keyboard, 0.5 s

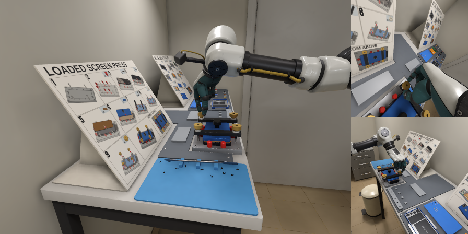R 79 169 587, 0 100 0, -20 0 98, 15, tips 15 27 124, 15 69 125, 7 45 63, -10 43 56, -22 42 51. Base. Camera 240, -2 31 95, 100 6 0

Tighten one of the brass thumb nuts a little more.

> a9 r10 s38 q46 z4 thumb 0 -2 0 index 0 1 0 middle -1 0 8 ring 0 -2 7 little 0 -2 4
